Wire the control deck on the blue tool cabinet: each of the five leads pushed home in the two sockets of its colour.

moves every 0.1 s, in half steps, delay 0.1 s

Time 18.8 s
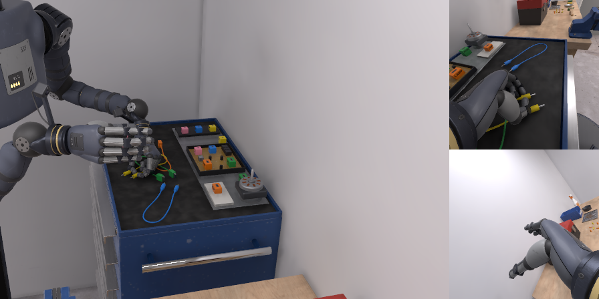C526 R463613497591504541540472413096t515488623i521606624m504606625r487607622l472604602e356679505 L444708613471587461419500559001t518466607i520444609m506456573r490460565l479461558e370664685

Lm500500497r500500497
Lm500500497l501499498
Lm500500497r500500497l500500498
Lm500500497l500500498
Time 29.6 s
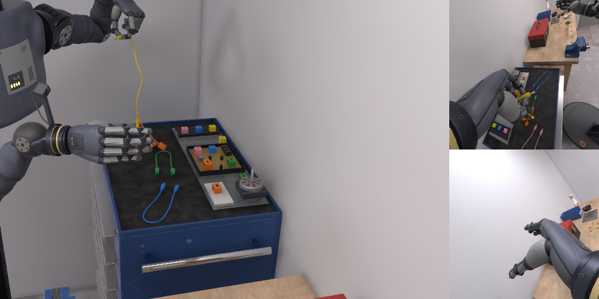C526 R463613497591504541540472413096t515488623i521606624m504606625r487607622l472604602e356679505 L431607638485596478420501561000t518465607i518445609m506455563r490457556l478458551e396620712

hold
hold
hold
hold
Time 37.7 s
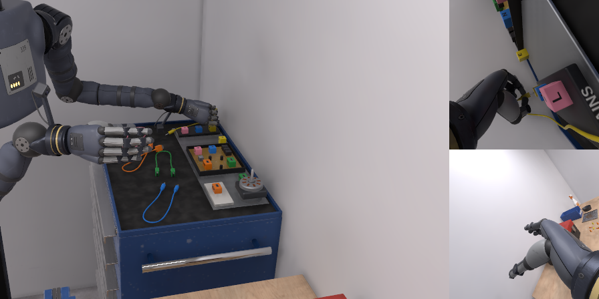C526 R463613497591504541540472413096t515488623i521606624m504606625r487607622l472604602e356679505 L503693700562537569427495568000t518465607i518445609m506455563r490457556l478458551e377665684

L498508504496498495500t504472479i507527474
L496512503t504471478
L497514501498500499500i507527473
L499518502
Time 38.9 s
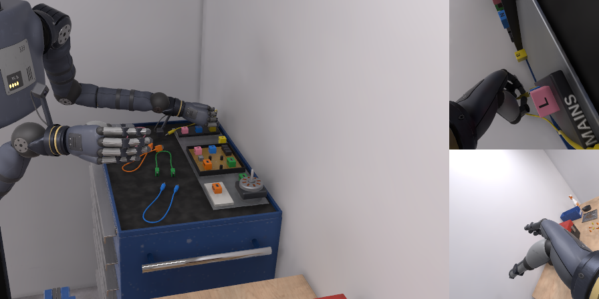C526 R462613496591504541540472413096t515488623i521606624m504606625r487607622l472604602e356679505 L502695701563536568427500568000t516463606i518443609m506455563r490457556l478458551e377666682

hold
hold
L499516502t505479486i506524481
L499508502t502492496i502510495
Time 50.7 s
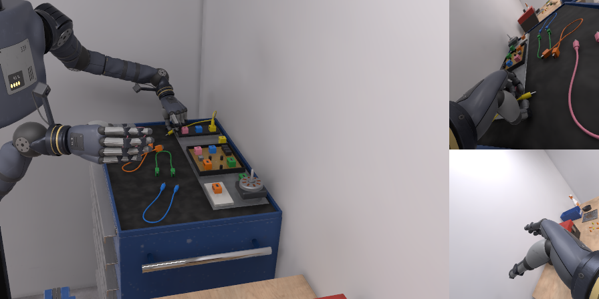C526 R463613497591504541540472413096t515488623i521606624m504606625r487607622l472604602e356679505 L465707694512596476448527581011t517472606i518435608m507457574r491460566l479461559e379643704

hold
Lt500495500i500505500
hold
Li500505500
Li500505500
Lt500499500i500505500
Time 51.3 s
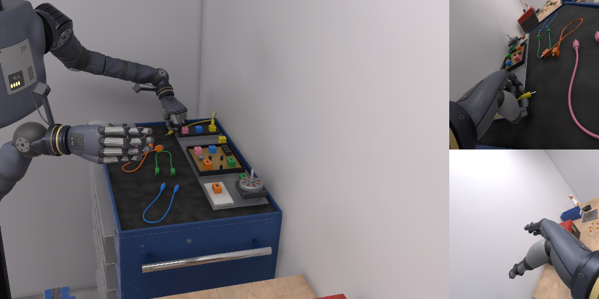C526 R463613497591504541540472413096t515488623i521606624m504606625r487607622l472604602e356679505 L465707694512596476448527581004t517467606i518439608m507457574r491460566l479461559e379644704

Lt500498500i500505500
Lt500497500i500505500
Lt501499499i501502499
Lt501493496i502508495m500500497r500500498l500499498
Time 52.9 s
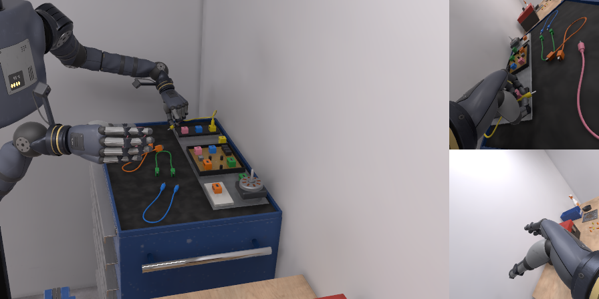C526 R463613497591504541540472413096t515488623i521606624m504606625r487607622l472604602e356679505 L468699694520597484449524583000t518466607i519445608m507456564r490459557l479459552e375641705

L553454474535496464500e485488506
L562460470538494464500e499490506
L568466466539494462500r499498499e511492506
L571474466540496460500e521498502
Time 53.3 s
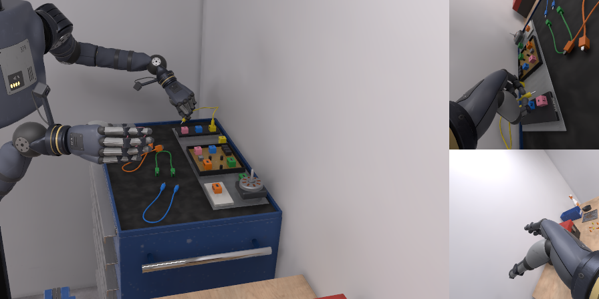C526 R463613497591504541540472413096t515488623i521606624m504606625r487607622l472604602e356679505 L480689689544589512451513586001t518466607i519445608m507455563r490458556l478458551e372638706

L571480466540496460500e530520491
L572486464537496461500e532558467
L569494465536496463500
L563504468534496466500
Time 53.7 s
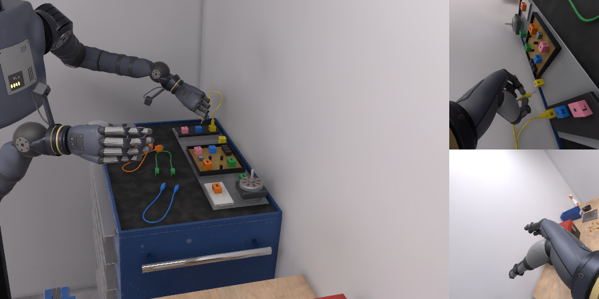C526 R463613497591504541540472413096t515488623i521606624m504606625r487607622l472604602e356679505 L497683683566566537450502587001t518466607i519445608m507455563r490457556l478458551e378643704

L553514474526496473500
L545524479519496481500
L534530484513498489500
L517530489506500494500
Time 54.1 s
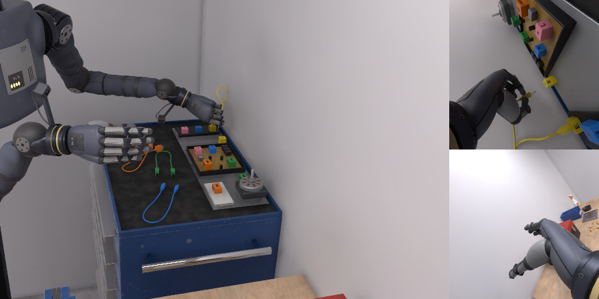C526 R463613497591504541540472413096t515488623i521606624m504606625r487607622l472604602e356679505 L509685678576541550447494585001t518466607i519445608m507455563r490457556l478458551e384660689

L505522496
L500514500
L500508500
hold
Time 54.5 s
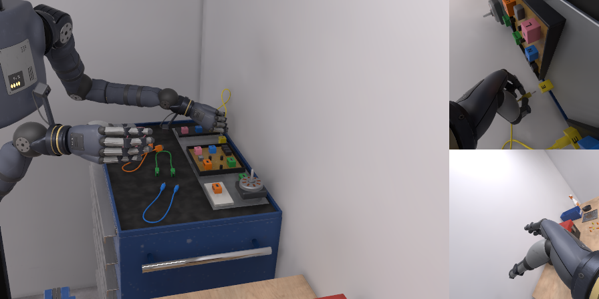C526 R463613497591504541540472413096t515488623i521606624m504606625r487607622l472604602e356679505 L512689676577538552447493584001t518466607i519445608m507455563r490457556l478458551e385663686

hold
L500500500
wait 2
L498506499502500501500
L498510499t503476482i505521485
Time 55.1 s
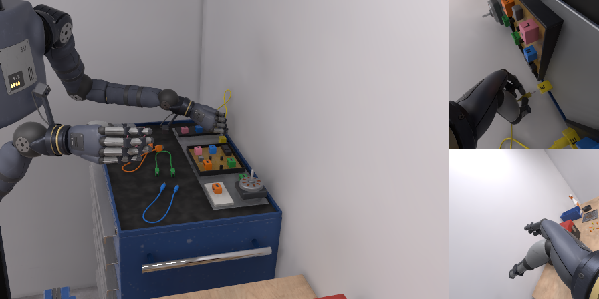C526 R463613497591504541540472413096t515488623i521606624m504606625r487607622l472604602e356679505 L512690676577538551447494584001t518466607i519445608m507455563r490457556l478458551e385664686

L498510499501500503500
L498506499
L499506502500500500500
L499508502
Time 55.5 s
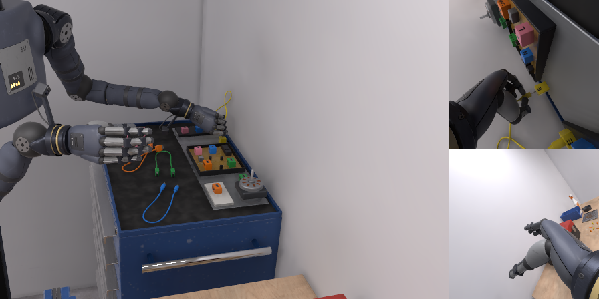C526 R463613497591504541540472413096t515488623i521606624m504606625r487607622l472604602e356679505 L512692676576539552447492584001t518466607i519445609m507455563r490457556l478458551e385664685

L500506500
hold
hold
hold
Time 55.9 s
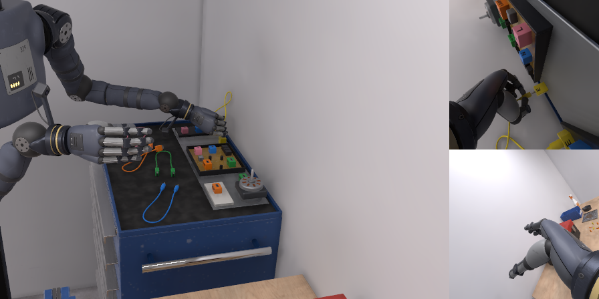C526 R463613496591504541540472413096t515488623i521606624m504606625r487607622l472604602e356679505 L512693676576538552447492584000t518464607i518444609m507455563r490457556l478458551e385664685

hold
hold
hold
Lt502478484i505522483
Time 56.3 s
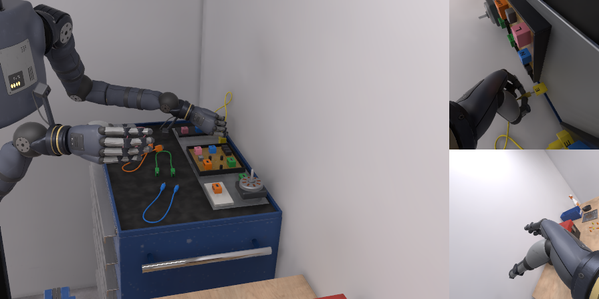C526 R463613497591504541540472413096t515488623i521606624m504606625r487607622l472604602e356679505 L512693676576538552447492584000t518464606i518444609m507455563r490457556l478458551e385664685

hold
hold
hold
hold
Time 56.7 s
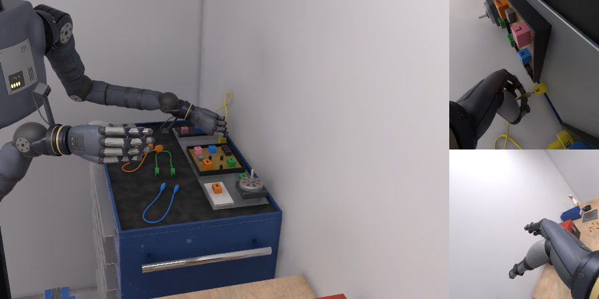C526 R463613497591504541540472413096t515488623i521606624m504606625r487607622l472604602e356679505 L512693676576538552447492584000t517464606i518444609m507455563r490457556l478458551e385664685

L496500503495500497500t505474479i507526476
L495502504488500493500t505472478i507527475
L495504504
L496506503496500498500
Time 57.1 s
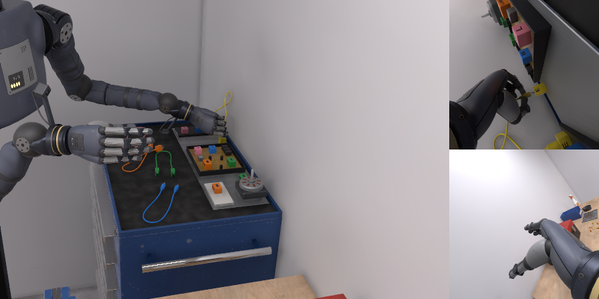C526 R463613497591504541540472413096t515488623i521606624m504606625r487607622l472604602e356679505 L512693677577539550447497585000t517464606i518444609m507455563r490457556l478458551e385664686

L497510501
L496510500
L496510500500500500500
L496514503
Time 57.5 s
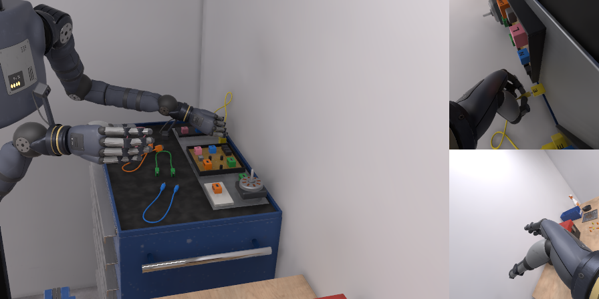C526 R463613496591504541540472413096t515488623i521606624m504606625r487607622l472604602e356679505 L512694677578538549447500585000t517463606i518443610m507455563r490457556l478458551e384664686

L496518503497500501500i508528474
L496520503
L496522503
L496524503
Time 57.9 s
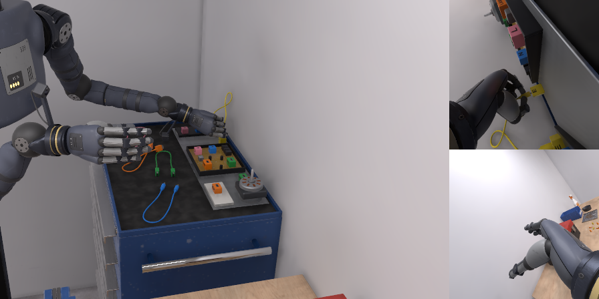C526 R463613496591504541540472413096t515488623i521606624m504606625r487607622l472604602e356679505 L512695677579538549447502585000t516463606i518443610m507455563r490457556l478458551e384663686

hold
hold
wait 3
L497512501t503485491i504517489
L497506501t500500501i500501500
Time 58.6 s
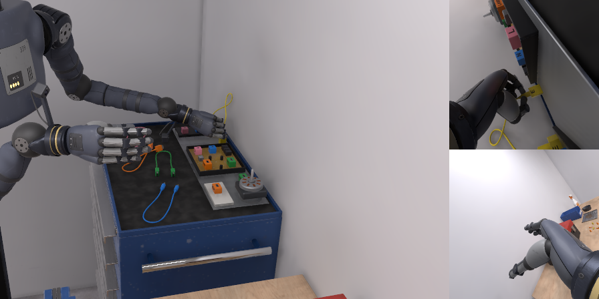C526 R463613496591504541540472413096t515488623i521606624m504606625r487607622l472604602e356679505 L512696677579538549447502585000t516463606i518443609m507455563r490457556l478458551e384664686

L499504502t500501500i500499500
L501500503t500503500i499497500
Lt500504500i499496500
Lt500507500i499493499m500501503r500501502l500501501
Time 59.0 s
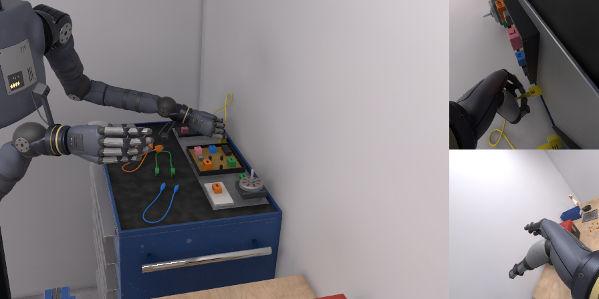C526 R463613496591504541540472413096t515488623i521606624m504606625r487607622l472604602e356679505 L511696677578539549447501584002t516465607i518441610m507455563r490457556l478458551e384664686

L502498501t501505500i500494498m500500506r501504503l501503503
Lt501502500i500498499m500500506r500501505l500501504
Lt501500500i500501499m499500506r500501503l500501503
Lm499501505r500499505l500499504
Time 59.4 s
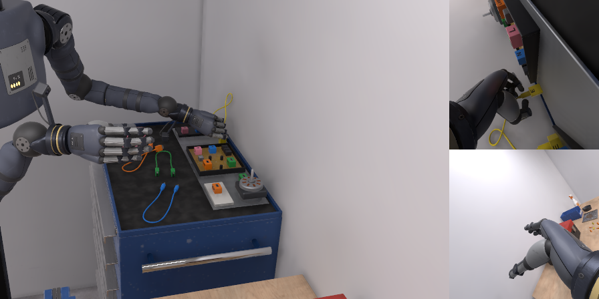C526 R463613497591504541540472413096t515488623i521606624m504606625r487607622l472604602e356679505 L512696677578539549447501585010t517470607i518435608m507456569r490459560l478460554e384663686

Ll501501504
Lm500500502r500499503l501501504
L496498498r500500502
L483490489
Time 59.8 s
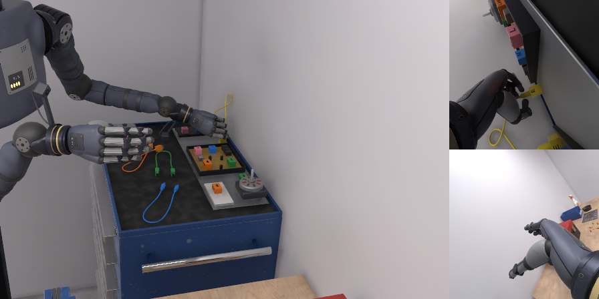C526 R463613497591504541540472413096t515488623i521606624m504606625r487607622l472604602e356679505 L512695677578539549447501585008t517470606i518436608m506457573r490459564l479461559e384663686

L468482478m500500501r500501501
L458472464r500501501
L451468453498500499500
L449468447491504504500e456510481
